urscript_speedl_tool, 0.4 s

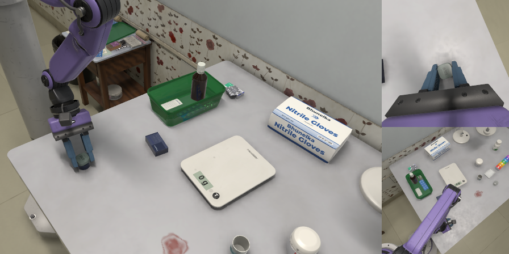R -235 649 530, 25 87 -42, -85 0 -53, 32. Camera 680, 5 69 72, 100 -8 0

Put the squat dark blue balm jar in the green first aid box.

speedl(in_tool([0.037, -0.067, -0.104, 0.01, -0.02, -0.02]), a=5)
rq_move(194)
